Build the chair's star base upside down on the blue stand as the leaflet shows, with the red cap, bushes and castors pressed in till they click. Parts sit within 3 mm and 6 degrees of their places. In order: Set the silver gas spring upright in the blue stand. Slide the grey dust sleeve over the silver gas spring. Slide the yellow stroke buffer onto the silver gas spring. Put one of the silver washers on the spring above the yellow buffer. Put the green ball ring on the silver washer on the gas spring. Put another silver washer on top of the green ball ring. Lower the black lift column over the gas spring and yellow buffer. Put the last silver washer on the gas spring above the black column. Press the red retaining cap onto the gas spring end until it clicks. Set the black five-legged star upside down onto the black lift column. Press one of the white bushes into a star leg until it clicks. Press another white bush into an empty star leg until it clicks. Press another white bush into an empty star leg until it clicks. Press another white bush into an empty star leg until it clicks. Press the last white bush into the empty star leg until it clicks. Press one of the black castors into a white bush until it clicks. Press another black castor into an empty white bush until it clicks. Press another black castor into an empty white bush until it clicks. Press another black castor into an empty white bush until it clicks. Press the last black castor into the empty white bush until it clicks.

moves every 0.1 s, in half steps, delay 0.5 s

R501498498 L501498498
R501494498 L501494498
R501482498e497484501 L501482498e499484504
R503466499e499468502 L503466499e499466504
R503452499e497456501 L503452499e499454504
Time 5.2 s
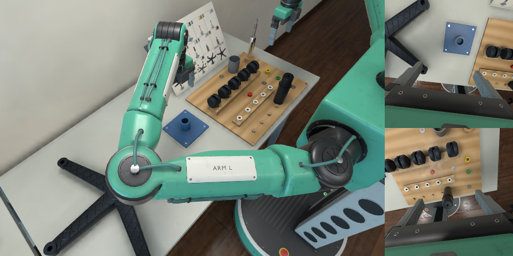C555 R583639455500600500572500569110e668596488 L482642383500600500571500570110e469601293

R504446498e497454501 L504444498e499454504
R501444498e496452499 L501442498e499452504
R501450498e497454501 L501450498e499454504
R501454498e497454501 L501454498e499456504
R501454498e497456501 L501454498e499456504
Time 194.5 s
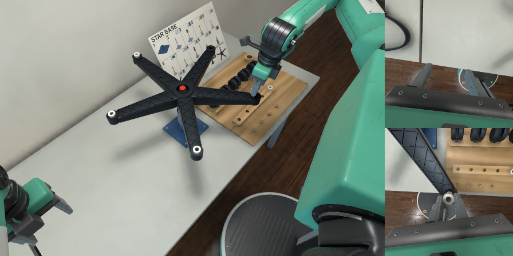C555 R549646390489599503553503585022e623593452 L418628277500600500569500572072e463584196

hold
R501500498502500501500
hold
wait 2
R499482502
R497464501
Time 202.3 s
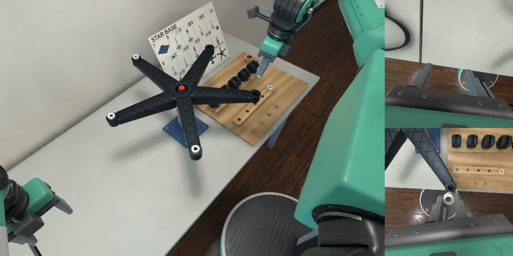C555 R550625390487599504552503585022e623585452 L418628277500600500569500572072e463584196

R500512500e499508502
R500512500e496512502
R500510500e497502501
hold
R503500499
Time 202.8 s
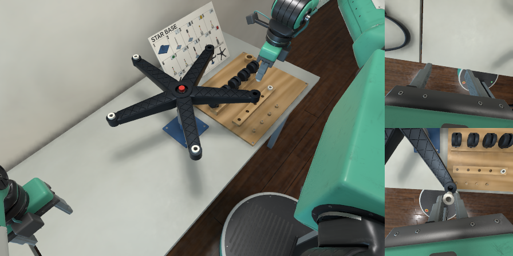C555 R550629390487599504552503585022e623585452 L418628277500600500569500572072e463584196

hold
hold
R502504501
hold
hold
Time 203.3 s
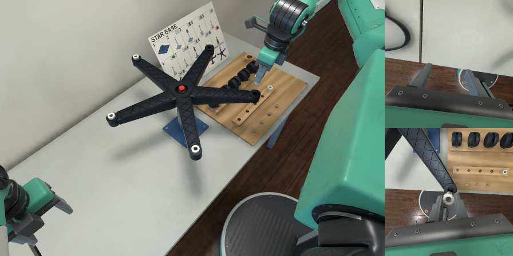C555 R550632390487599504552503585022e623586452 L418628277500600500569500572072e463584196

hold
hold
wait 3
R501480498
R498462499
R497452501
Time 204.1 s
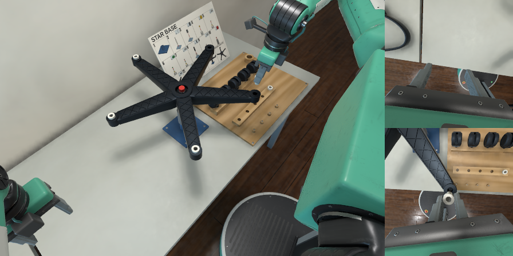C555 R550632390487599504552503585022e624586452 L418628277500600500569500572072e463584196

R497448501501500498500
R497450501
R496450499
R497456501
R498462499
R500476500
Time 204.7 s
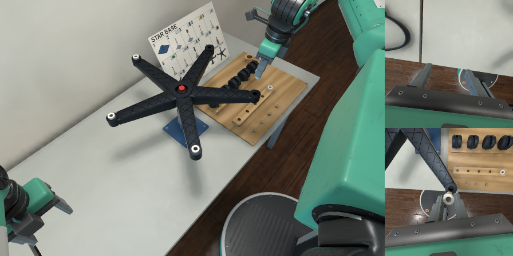C555 R549625390487599504552503585022e623584452 L418628277500600500569500572072e463584196

hold
hold
hold
hold
R498482506500502500500
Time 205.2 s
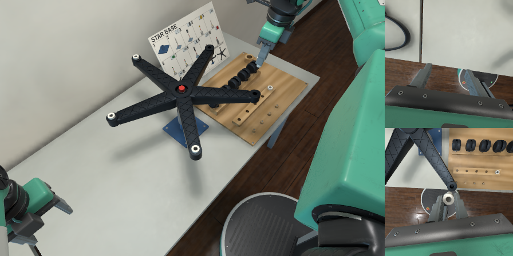C555 R548613390488599505552503585022e619579451 L418628277500600500569500572072e463584196

R492468519500504500500
R479476546500506500500e508496498
R467494572500506500500
R461514587500508500500
R458526592503510499500
R457532589503510499500
R458534588502508501500
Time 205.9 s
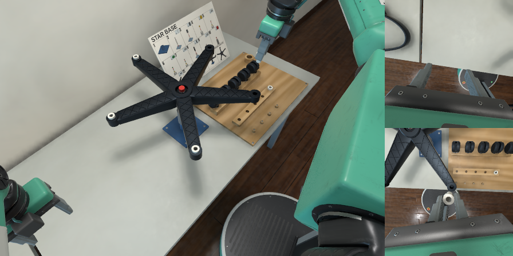C555 R546609393488599505554503584022e620578451 L418628277500600500569500572072e463584196

R459536586502508501500e494514501
R458538588502510501500e487512501
R458538588502510501500e484510502
R458538588502508501500e477512502
R458540588502508501500
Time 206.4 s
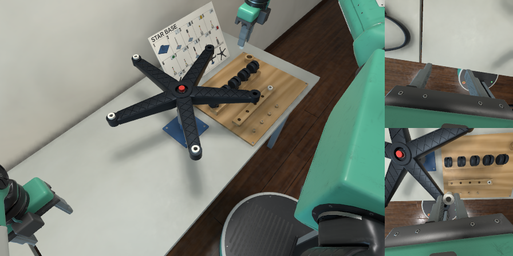C555 R535614416490599505560502580022e622584452 L418628277500600500569500572072e463584196

R458542585502508501500
R461548580502510501500
R465552570502508501500
R476552547502506501500
R489542524
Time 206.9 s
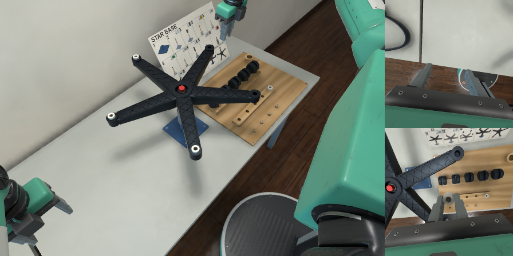C555 R524625440491599506567502575022e619587452 L419628277500600500569500572072e463584196

R496524507502502501500
hold
hold
hold
hold
